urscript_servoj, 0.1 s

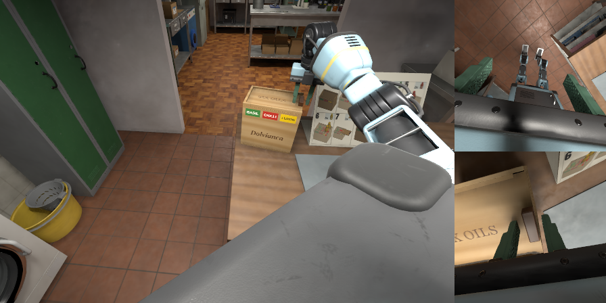R joints 81 55 -39 48 -123 107 34, 495 -625 1069, -1 0 -100, -78 -63 1, 35. L joints 138 22 -85 76 -58 115 -118, 414 122 1383, 0 0 -100, 0 -100 0, 110. Torso joints 507. Base. Head -33 44. Camera 97 -45 1436, 60 -39 -69, -54 -84 0
servoj([1.4154, 0.9541, -0.6759, 0.8333, -2.1553, 1.8739, 0.5922]) # right
rq_move(174) # right
servoj([2.4044, 0.3876, -1.4834, 1.3229, -1.0200, 2.0127, -2.0512]) # left
rq_move(0) # left
set_torso([0.507])
set_base([0.000, 0.000, 0.0000])
set_head([-0.5753, 0.7684])

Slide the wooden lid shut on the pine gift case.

servoj([1.4324, 0.9529, -0.6792, 0.8308, -2.1589, 1.8866, 0.5912]) # right
set_base([0.000, 0.000, -0.0002])
set_head([-0.5725, 0.7665])
